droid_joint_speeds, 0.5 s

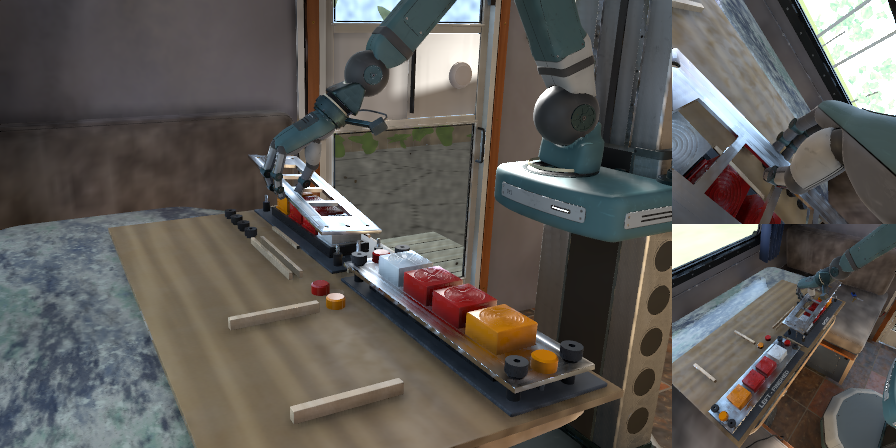R joints 12 15 124 -3 -18, 574 -104 421, 11 -22 -97, 99 5 11, 18, tips 16 28 125, 24 61 125, 6 61 125. Torso joints 488. Base. Camera 941 862 681, -41 -86 -30, -90 43 0

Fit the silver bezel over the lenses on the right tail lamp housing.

[0.00, 0.06, 0.02, -0.10, -0.07, 0.97, 0.000, 0.000, 0.000, 0.000, 0.000, 0.000, 0.000, 0.000, 0.000, 0.000, 0.000, 0.000, 0.000]
